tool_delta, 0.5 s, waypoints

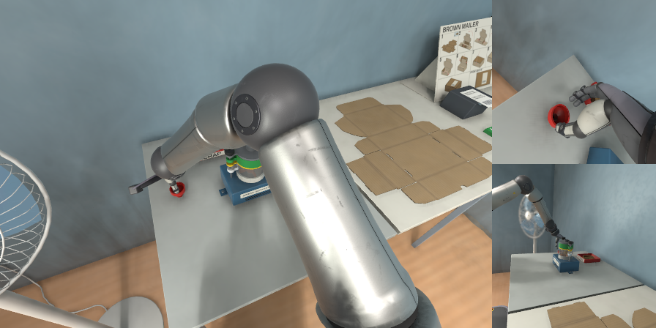R -202 518 402, 0 100 0, -37 0 93, 45, tips 13 11 105, 20 68 105, 5 68 105, -8 34 55. Base. Head -22 48. Camera 580, 0 74 67, 100 0 0

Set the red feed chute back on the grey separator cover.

R499499527500500500512t500494500i500506500m500506500r500500500 B500500500 E501500
